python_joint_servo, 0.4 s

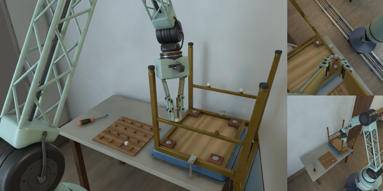R joints 51 29 118 -15 44 143, 351 -503 286, -24 1 -97, 4 100 0, 18. Torso joints 45. Base. Camera -447 -189 803, 87 -20 -44, -25 -97 -6
arm.servo_j([0.899, 0.499, 2.060, -0.270, 0.762, 2.498])
arm.gripper.move(0.018)
torso.move(0.045)
base.move(0.000, 0.000, 0.000)

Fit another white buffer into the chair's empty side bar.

arm.servo_j([0.899, 0.498, 2.059, -0.267, 0.764, 2.496])
arm.gripper.move(0.031)
